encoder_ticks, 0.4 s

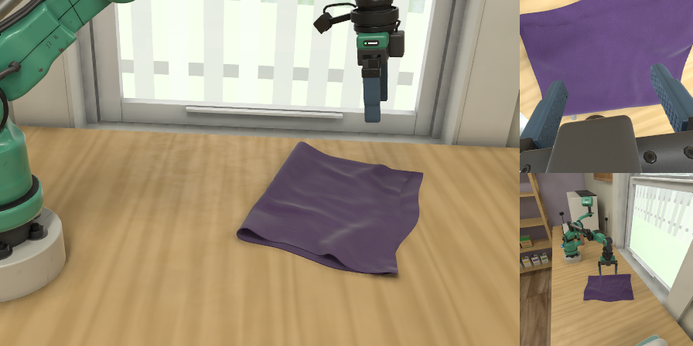R joints 22 51 87 -5 83 39, 434 -195 163, 7 -13 -99, -87 -49 0, 76. Camera -195 -615 420, 63 63 -44, 72 -69 4
2300,2626,3041,1988,2998,2487,76

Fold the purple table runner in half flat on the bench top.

2277,2653,3097,1983,2948,2414,72
